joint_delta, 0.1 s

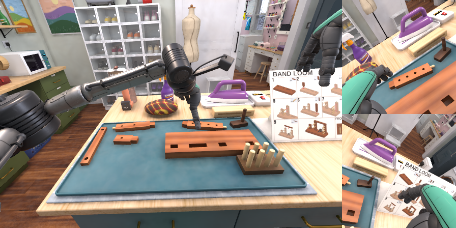R joints 114 37 -71 84 -107 95 -136, 581 -150 328, 0 0 -100, 100 0 0, 96, tips 15 -12 123, 24 105 124, 6 106 125, -10 40 66, -22 39 60. L joints 98 44 -76 106 61 -84 78, 566 108 181, 6 -20 -98, -97 -24 -1, 96, tips 15 32 111, 21 -126 110, 4 -127 112, -13 -127 108, -30 -122 87. Torso joints 244. Base. Head 20 23. Camera 143 33 433, 80 32 -50, 35 -94 -4

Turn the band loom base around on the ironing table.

Rt500500500i500500500m499500500r500500500l500500500 L455474475467445549549500t500500500i500500500m500500500r500500500l500499500 B500500500
